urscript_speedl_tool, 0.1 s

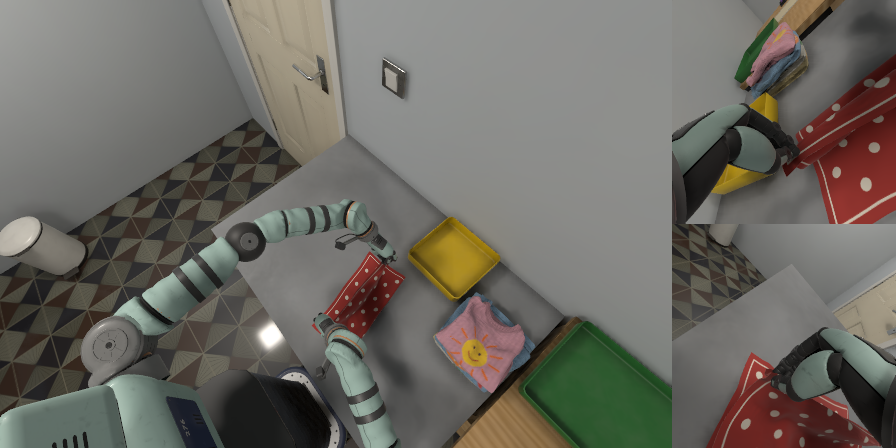R -125 914 158, -1 100 1, -57 -2 82, 0, tips 12 37 103, 15 47 105, 3 46 104. L 47 914 358, 7 100 -4, -85 8 52, 0, tips 12 -43 101, 19 -39 103, 3 -44 105. Base. Camera 983, -10 88 47, 99 11 0

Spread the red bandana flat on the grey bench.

speedl(in_tool([0.015, 0.038, 0.061, 0.00, 0.00, 0.00]), a=5) # right
rq_move(255) # right
set_thumb([0.000, 0.000, 0.000]) # right
set_index([0.000, 0.000, 0.000]) # right
set_middle([0.000, 0.000, 0.000]) # right
speedl(in_tool([-0.002, 0.039, 0.065, 0.02, 0.03, 0.08]), a=5) # left
rq_move(255) # left
set_thumb([0.000, 0.000, 0.000]) # left
set_index([0.000, 0.000, 0.000]) # left
set_middle([0.000, 0.000, 0.000]) # left
set_base([0.000, 0.000, 0.00])
